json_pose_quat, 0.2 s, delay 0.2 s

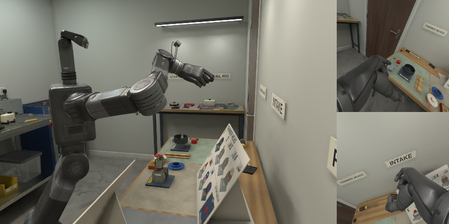R 539 -302 1340, 77 28 -57, 34 -94 0, 29, tips 16 16 107, 16 77 108, 6 44 74, -9 41 66, -22 39 59. L 460 302 1102, 14 -81 -57, -99 -17 0, 72, tips 15 12 123, 15 -106 124, 6 -44 74, -10 -40 66, -22 -39 60. Base. Camera -70 -1169 1420, 43 88 -20, 90 -44 -3
{"right": {"position": [0.539, -0.302, 1.340], "rotation": [0.081, -0.873, -0.154, -0.455], "gripper": 0.029, "thumb": [0.016, 0.016, 0.107], "index": [0.016, 0.077, 0.108], "middle": [0.006, 0.044, 0.074], "ring": [-0.009, 0.041, 0.066], "little": [-0.022, 0.039, 0.059]}, "left": {"position": [0.460, 0.302, 1.102], "rotation": [0.297, 0.679, -0.571, 0.354], "gripper": 0.072, "thumb": [0.015, 0.012, 0.123], "index": [0.015, -0.106, 0.124], "middle": [0.006, -0.044, 0.074], "ring": [-0.010, -0.040, 0.066], "little": [-0.022, -0.039, 0.060]}, "base": [0.000, 0.000, 0.000]}

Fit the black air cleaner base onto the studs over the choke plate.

{"right": {"position": [0.539, -0.300, 1.340], "rotation": [0.080, -0.873, -0.155, -0.455], "middle": [0.006, 0.043, 0.074], "ring": [-0.009, 0.040, 0.065], "little": [-0.021, 0.039, 0.059]}, "left": {"position": [0.460, 0.303, 1.102], "rotation": [0.298, 0.679, -0.571, 0.354], "index": [0.016, -0.106, 0.124], "little": [-0.021, -0.039, 0.060]}, "base": [0.005, 0.024, -0.149]}
